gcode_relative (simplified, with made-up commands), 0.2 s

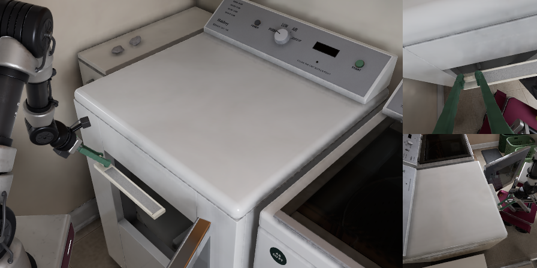R 198 460 839, 44 38 -81, 65 -76 0, 27. Camera 450 -563 1763, 4 77 -63, 100 -6 0

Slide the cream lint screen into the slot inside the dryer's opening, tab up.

G91 G1 X0.3 Y1.1 Z-49.1 A0.0 B0.0 C0.0 S0.0
